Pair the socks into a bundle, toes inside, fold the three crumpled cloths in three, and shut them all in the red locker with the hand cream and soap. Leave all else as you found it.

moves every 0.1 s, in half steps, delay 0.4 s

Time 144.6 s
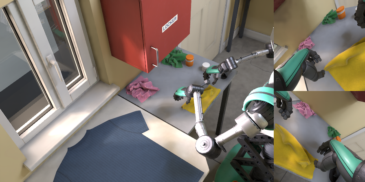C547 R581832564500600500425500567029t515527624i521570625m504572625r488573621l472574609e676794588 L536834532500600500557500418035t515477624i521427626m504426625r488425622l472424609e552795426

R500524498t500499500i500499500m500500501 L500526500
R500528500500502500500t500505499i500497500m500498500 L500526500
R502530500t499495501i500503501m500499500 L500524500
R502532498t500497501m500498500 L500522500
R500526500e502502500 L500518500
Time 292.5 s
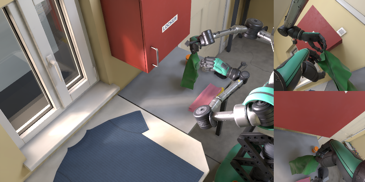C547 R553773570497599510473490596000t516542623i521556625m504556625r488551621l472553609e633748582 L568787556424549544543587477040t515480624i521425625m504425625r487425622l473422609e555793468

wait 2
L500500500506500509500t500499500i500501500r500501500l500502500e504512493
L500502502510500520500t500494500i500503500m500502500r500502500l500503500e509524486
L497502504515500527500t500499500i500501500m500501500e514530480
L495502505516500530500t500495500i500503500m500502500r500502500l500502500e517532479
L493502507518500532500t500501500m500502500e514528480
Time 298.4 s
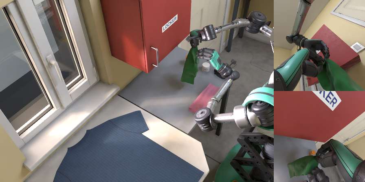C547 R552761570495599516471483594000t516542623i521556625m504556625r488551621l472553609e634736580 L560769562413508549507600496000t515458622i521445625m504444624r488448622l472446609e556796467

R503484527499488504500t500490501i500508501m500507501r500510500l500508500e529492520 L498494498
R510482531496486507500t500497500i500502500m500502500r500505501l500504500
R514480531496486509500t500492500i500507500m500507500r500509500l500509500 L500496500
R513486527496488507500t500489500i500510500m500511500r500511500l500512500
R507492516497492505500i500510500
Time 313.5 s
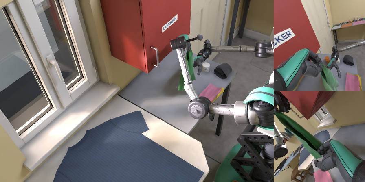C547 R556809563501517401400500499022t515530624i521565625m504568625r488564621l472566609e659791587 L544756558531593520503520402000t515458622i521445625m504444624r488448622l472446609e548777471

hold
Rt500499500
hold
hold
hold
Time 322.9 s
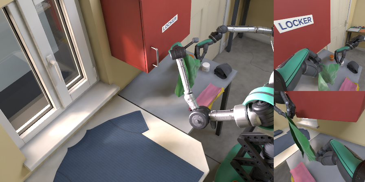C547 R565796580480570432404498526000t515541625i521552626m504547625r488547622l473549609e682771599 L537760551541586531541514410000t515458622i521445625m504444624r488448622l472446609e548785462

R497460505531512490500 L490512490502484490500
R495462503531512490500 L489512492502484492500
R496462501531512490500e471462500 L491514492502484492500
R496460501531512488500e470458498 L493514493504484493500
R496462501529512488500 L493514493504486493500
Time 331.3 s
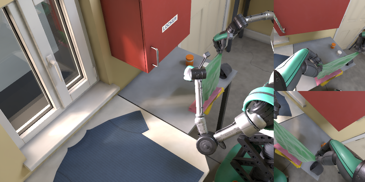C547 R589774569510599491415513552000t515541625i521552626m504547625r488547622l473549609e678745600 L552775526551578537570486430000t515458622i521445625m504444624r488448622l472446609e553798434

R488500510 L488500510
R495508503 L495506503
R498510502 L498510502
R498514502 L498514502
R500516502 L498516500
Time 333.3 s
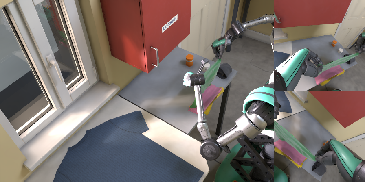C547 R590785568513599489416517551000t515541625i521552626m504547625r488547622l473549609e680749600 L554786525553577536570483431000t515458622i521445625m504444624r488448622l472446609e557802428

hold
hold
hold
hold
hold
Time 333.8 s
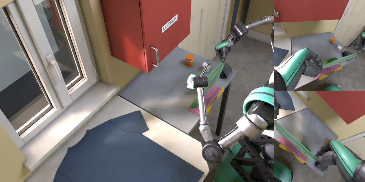C547 R594786565516598487416520551000t515541625i521552626m504547625r488547622l473549609e681749600 L558787522556576534570479432000t515458622i521445625m504444624r488448622l472446609e559803426

hold
hold
hold
hold
hold
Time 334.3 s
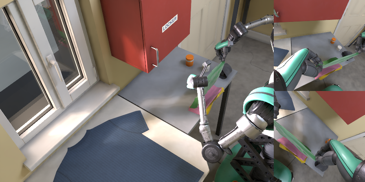C547 R594786565516598487416520551000t515541625i521552626m504547625r488547622l473549609e681749600 L558787522556576534570479432000t515458622i521445625m504444624r488448622l472446609e559803426

R507500495498500498500 L505500495498500500500
R515498489496500497500 L510500492496500497500
R520496484496500497500e510492500 L515500489497500495500
R522496482497500495500 L517498485497500495500
R519496486497500495500 L515498487497500495500
R515498489 L512500490
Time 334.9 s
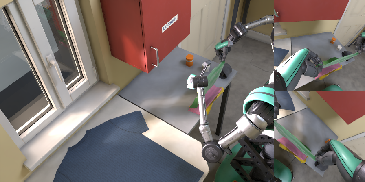C547 R595786564516598486417521551000t515541625i521552626m504547625r488547622l473549609e681749600 L558787521556576533570479432000t515458622i521445625m504444624r488448622l472446609e559803426

R509498494498500498500
L502500498498502500500
R500500500
hold
R500500500
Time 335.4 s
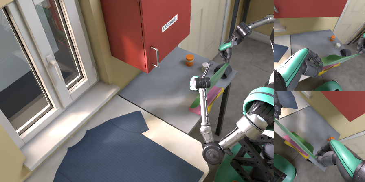C547 R600785560519597484417525550000t515541625i521552626m504547625r488547622l473549609e683748600 L562787518558575532569475432000t515458622i521445625m504444624r488448622l472446609e559803424

hold
hold
hold
hold
hold
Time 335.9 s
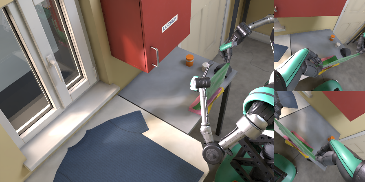C547 R600785560520597483417526550000t515541625i521552626m504547625r488547622l473549609e683748600 L562787518559575530569474432000t515458622i521445625m504444624r488448622l472446609e559803424

hold
hold
hold
R500496502 L498496502
R493486507502500502500 L491484506504500503500
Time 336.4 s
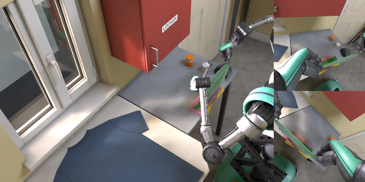C547 R600785560520597483417526550000t515541625i521552626m504547625r488547622l473549609e683748600 L562787518559575531569474432000t515458622i521445625m504444624r488448622l472446609e559803424

R483472513505500505500 L483470511505500505500
R474462519507500507500 L476460518507500507500
R469458524508500510500 L471456525508498510500
R466464526508500510500 L468462526508498510500
R466472528506500509500 L466472526506500509500
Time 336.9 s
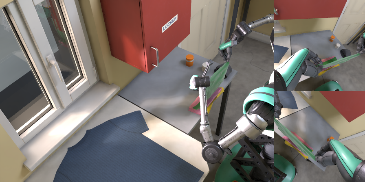C547 R599783561519597484417524550000t515541625i521552626m504547625r488547622l473549609e683748600 L561785519558575532569476432000t515458622i521445625m504444624r488448622l472446609e558803425

R465484530506500509500 L464484527507500507500
R463492529507500507500 L463492529507500507500
R463498529505500507500e488494498 L461496531505500507500
R463498529505500507500 L461496529505498505500
R471498525 L469498524505498505500
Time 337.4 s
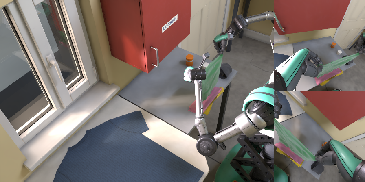C547 R590774568511599491415514552000t515541625i521552626m504547625r488547622l473549609e679745600 L552775526552577537571486431000t515458622i521445625m504444624r488448622l472446609e553798432

R478500518504500503500 L478500518
R487504512 L488504510502500502500
R493510505 L493510505
R498516502 L498518502
R500520500 L500520500
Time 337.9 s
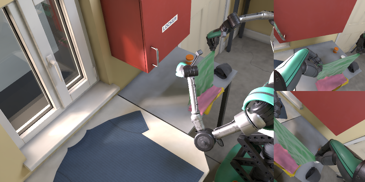C547 R581774576506600495415508552000t515541625i521552626m504547625r488547622l473549609e675745600 L543775534548578540571492430000t515458622i521445625m504444624r488448622l472446609e551796437

R507522495498500500500 L505520495
R512518490 L512518490498500498500
R520516484496500497500 L522516484497500495500
R526516481497500495500 L527516479497500495500
R531516476495500493500 L529514475495500495500e514514482
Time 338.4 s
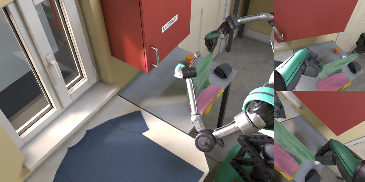C547 R579778577506600496415507552000t515541625i521552626m504547625r488547622l473549609e675746600 L542779535547578540571493430000t515458622i521445625m504444624r488448622l472446609e552797437

R534514472495500493500 L534512472493500493500
R539512471495500493500 L539514469493500493500
R541512468494500491500 L541514468493500493500
R537514469493500493500 L539514469493502493500
R532516474493500493500 L532516474493502493500
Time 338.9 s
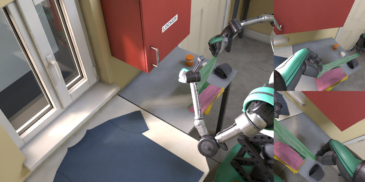C547 R586783572509599492415512551000t515541625i521552626m504547625r488547622l473549609e678748600 L548783530550578538571488431000t515458622i521445625m504444624r488448622l472446609e555800432

R526522481495500493500 L524522480495500493500
R519526486495500493500 L519526486495500495500
R512526490e504500499 L515526489497502495500
R510522492498500498500 L510522492
R507512495 L505512495498500500500
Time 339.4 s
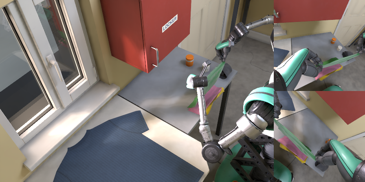C547 R596787564516598487416520551000t515541625i521552626m504547625r488547622l473549609e682749600 L558788521555576534570479432000t515458622i521445625m504444624r488448622l472446609e559803426

R502504498 L502504498498500500500
hold
hold
hold
hold
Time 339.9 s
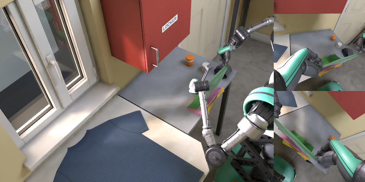C547 R598792561518597485417523550000t515541625i521552626m504547625r488547622l473549609e683750600 L561793519557575532569476432000t515458622i521445625m504444624r488448622l472446609e562805421

hold
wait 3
R502496498498500500500 L500496498
R503492496 L500492498
R505488497498500498500 L500488498
R505486497 L502488498498500498500
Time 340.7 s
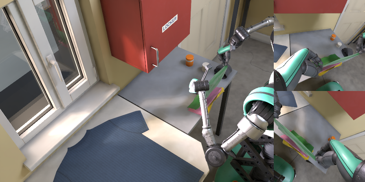C547 R598792561518597485417524550000t515541625i521552626m504547625r488547622l473549609e683750600 L561793519558575532569476432000t515458622i521445625m504444624r488448622l472446609e562805421

R505486497 L502488500
R505490497 L500490500
hold
hold
hold
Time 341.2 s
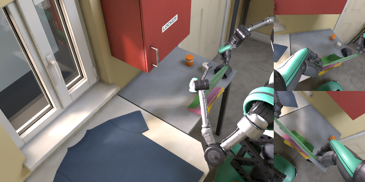C547 R599790561519597484417525550000t515541625i521552626m504547625r488547622l473549609e683750600 L561791519558575531569475432000t515458622i521445625m504444624r488448622l472446609e561804422

hold
R498494502 L498496502
R493488505 L495492503
R490484508 L493488507
R488482510 L490486508
R488482510 L490484508502500502500
R488482510502500502500 L490484508
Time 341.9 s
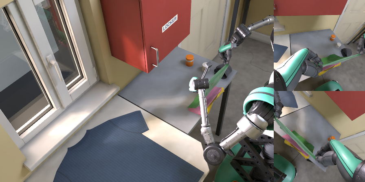C547 R599788561519597484417525550000t515541625i521552626m504547625r488547622l473549609e683749600 L561789519559575531569474432000t515458622i521445625m504444624r488448622l472446609e560804423

R490484508 L491488506
R493488507 L493492503
R495494503 L498496502
hold
hold
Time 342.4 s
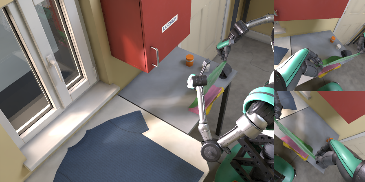C547 R596784563519597484417524550000t515541625i521552626m504547625r488547622l473549609e681748600 L558786521558575531569476432000t515458622i521445625m504444624r488448622l472446609e558802426

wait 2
R500496502 L500496500
R497490505 L498494502
R493486507 L495492503
R491486506 L495492503
R493488505 L495492503
R495490503 L498492502
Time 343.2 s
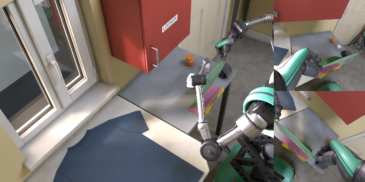C547 R595782564518597484417524550000t515541625i521552626m504547625r488547622l473549609e680747600 L558785522558575531569476432000t515458622i521445625m504444624r488448622l472446609e557801427

hold
L500498500
hold
hold
hold
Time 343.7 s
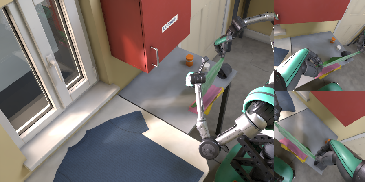C547 R593779566518597484417524550000t515541625i521552626m504547625r488547622l473549609e679746600 L557783522558575531569475432000t515458622i521445625m504444624r488448622l472446609e555800429

hold
hold
hold
hold
hold
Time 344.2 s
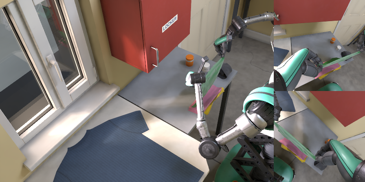C547 R593779566518597484417524550000t515541625i521552626m504547625r488547622l473549609e679746600 L556783523558575531569475432000t515458622i521445625m504444624r488448622l472446609e555800429

hold
R505500497
R509502494 L502500498
R512504490 L505502495
R515504489 L507504493
R515508489 L507508493
R512512490498500498500 L510510492
R510516492 L510514492498500498500
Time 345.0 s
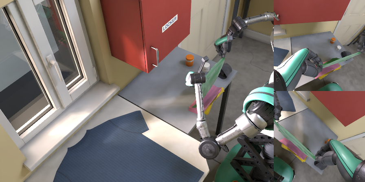C547 R594779565518597484417524550000t515541625i521552626m504547625r488547622l473549609e679746600 L557783522558575531569475432000t515458622i521445625m504444624r488448622l472446609e555800429

R507514493498500498500 L507514493
R505508497 L505508497
L502502498
hold
hold
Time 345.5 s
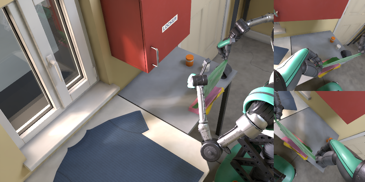C547 R597782562519597484417525550000t515541625i521552626m504547625r488547622l473549609e681747600 L559785521558575531569475432000t515458622i521445625m504444624r488448622l472446609e557802426

hold
hold
hold
hold
hold
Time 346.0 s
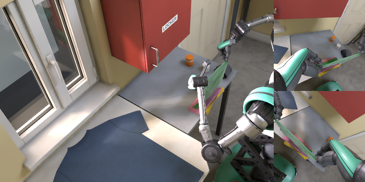C547 R598783562520597483417526550000t515541625i521552626m504547625r488547622l473549609e682748600 L560787520559575531569474432000t515458622i521445625m504444624r488448622l472446609e558802425

hold
hold
R493502507 L495500503
R485506513 L488502508
R478512518502500500500 L483504513
R476514520502500502500 L483506515502500502500
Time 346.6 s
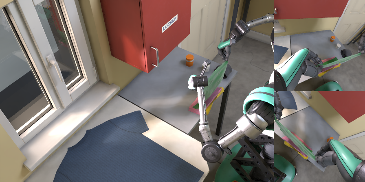C547 R598783562520597483417526550000t515541625i521552626m504547625r488547622l473549609e682748600 L560787520559575531569474432000t515458622i521445625m504444624r488448622l472446609e558802425

R478516516502500502500 L485508511
R485516511 L491508506
R495518505e502500500 L498512502
R502520500 L502516498
R505522497 L505522497
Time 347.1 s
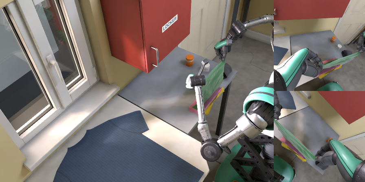C547 R594785565519597484417525550000t515541625i521552626m504547625r488547622l473549609e680749600 L556788523558575531569475432000t515458622i521445625m504444624r488448622l472446609e557802427

R505524495 L505524495
R507522495 L505522495
R507516495 L505516495
R505508497 L503510496
hold
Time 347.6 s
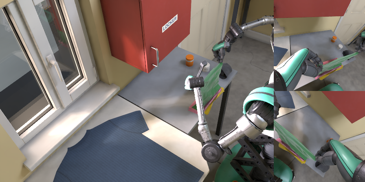C547 R592791567519597485417524550000t515541625i521552626m504547625r488547622l473549609e680750600 L556792523558575532569476432000t515458622i521445625m504444624r488448622l472446609e559803426

R500500500 L500500500
hold
hold
hold
hold
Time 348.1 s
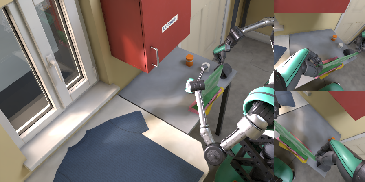C547 R593794566519597484417524550000t515541625i521552626m504547625r488547622l473549609e681752600 L557796522558575532569476432000t515458622i521445625m504444624r488448622l472446609e561805423

hold
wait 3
R509502494 L510502492
R517506485 L520506484
R524510480 L527508479
R526514481 L527512479
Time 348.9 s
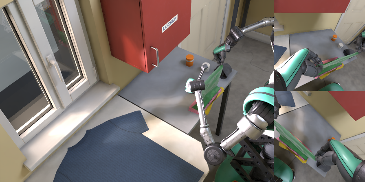C547 R593794566519597484417524550000t515541625i521552626m504547625r488547622l473549609e681752601 L557796522558575532569476432000t515458622i521445625m504444624r488448622l472446609e561805423

R522518484 L522516482
R515522487 L517520489
R505526495502500502500 L507524495502500502500
R498530502504500503500 L498528502504500503500
R494534507503500505500 L493532505503500505500
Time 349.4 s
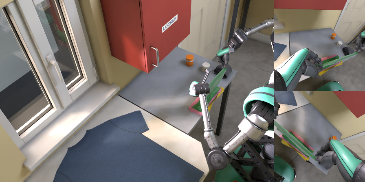C547 R598797562518597485417524550000t515541625i521552626m504547625r488547622l473549609e683753601 L562798518558575532569476432000t515458622i521445625m504444624r488448622l472446609e565806418

R490534510505500507500 L490536508505500507500
R485534513505500505500 L483534513
R478532516503500505500 L478530516503500505500
R473530521503500505500e492504500 L473528521503500505500
R471528525504500503500 L469528524504500503500
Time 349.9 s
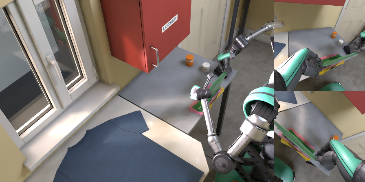C547 R598805561516598487416520551000t515541625i521552626m504547625r488547622l473549609e685756600 L562806518556576533570479431000t515458622i521445625m504444624r488448622l472446609e570808413

R468524526504500503500 L466524528504498503500
R468524526503500505500 L466524526503498505500
R466522528503500505500 L466522526503500505500
R466522528503500505500 L466522526503500505500
R466522528505500505500 L464520527505500505500
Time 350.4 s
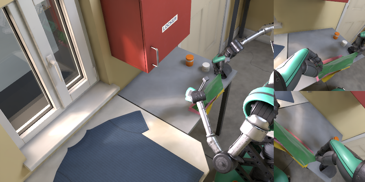C547 R592813567513599490416516551000t515541625i521552626m504547625r488547622l473549609e683758601 L555814523553577536570484430000t515458622i521445625m504444624r488448622l472446609e571810415

R468518526505502505500 L466520526505498505500
R473514521503502505500 L471514521
R480510516 L480510516502500502500
R490506508502500502500 L490504508502500502500
R497500504 L498502502
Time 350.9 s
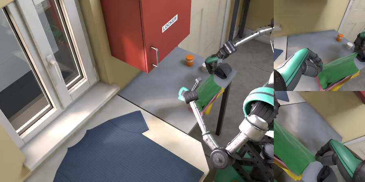C547 R582820575509599493415511551000t515541625i521552626m504547625r488547622l473549609e678761600 L546820531550578538570489430000t515458622i521445625m504444624r488448622l472446609e570811421

R500498500
hold
hold
hold
hold
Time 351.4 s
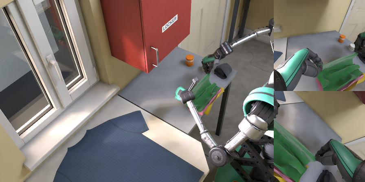C547 R579822578507600494415509552000t515541625i521552626m504547625r488547622l473549609e676763600 L543822534549578539571491430000t515458622i521445625m504444624r488448622l472446609e569812424

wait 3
R505488497498500500500 L503488496
R507474493498500498500 L506474493498500498500
R512462490497500495500e505476503 L510464490497500495500
R517456487495500495500 L515458489495500495500
R519454486495500493500 L517452487495500495500e488492508
R519452486495498493500 L519452486495500495500
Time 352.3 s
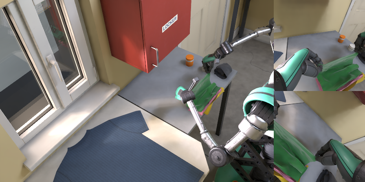C547 R579820577507600494415509552000t515541625i521552626m504547625r488547622l473549609e676763600 L543821534549578539571491430000t515458622i521445625m504444624r488448622l472446609e569812424

R519454486495500495500 L519454486495500495500
R520454484497500495500 L520456484495502495500
R522456482497500493500 L522456482495502493500
R522456480495500493500 L522456480
R525456478495500495500 L524458480497500495500
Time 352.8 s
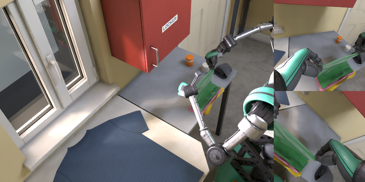C547 R584808574512599490416515551000t515541625i521552626m504547625r488547622l473549609e678757600 L547809530552577536571485431000t515458622i521445625m504444624r488448622l472446609e566810425

R526458481497500495500 L526458481495500495500
R526456481497500495500 L529456479495500495500
R527458477495500495500 L529456477497502495500
R527464477497500495500 L527464477497502495500
R529474477497498495500 L527474477
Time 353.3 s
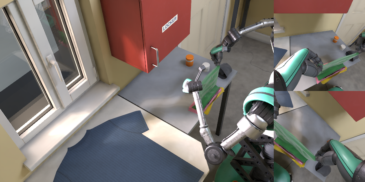C547 R590796568516598486417521551000t515541625i521552626m504547625r488547622l473549609e679753601 L553798525556576533570479432000t515458622i521445625m504444624r488448622l472446609e563807425

R527490479 L527490479498500498500
R524506480498500498500e514496501 L526508481498500498500
R522518482498500498500e514498501 L524520482498500498500
R520524484498500498500 L522524484498500498500
R517528485498500498500 L517526485498502498500
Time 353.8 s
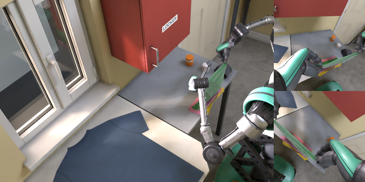C547 R598787562520597484417525550000t515541625i521552626m504547625r488547622l473549609e682750600 L561788519558575531569475432000t515458622i521445625m504444624r488448622l472446609e560804425

R515526489498500498500 L513526488498502498500
R514526491498500498500 L512526490498500498500
R512526490 L512524490498500498500
R509522494 L510522492
R505516495498500500500 L507516495498500500500
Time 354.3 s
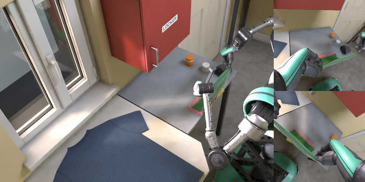C547 R603793557521596482418527550000t515541625i521552626m504547625r488547622l473549609e685750600 L567794514560574530568472432000t515458622i521445625m504444624r488448622l472446609e565806418

R503508496 L502508498
L500502500
hold
hold
hold
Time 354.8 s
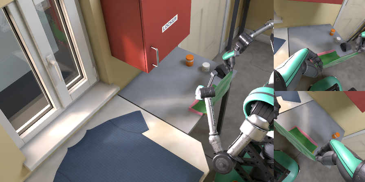C547 R605799555522596481418529549000t515541625i521552626m504547625r488547622l473549609e686753600 L569800512561574529568471433000t515458622i521445625m504444624r488448622l472446609e570808414

hold
hold
R493482507502500500500 L491480506502500502500
R483462515 L481460514
R474448519504500503500 L473448521504500503500
R471442523503500505500 L469444524503500505500
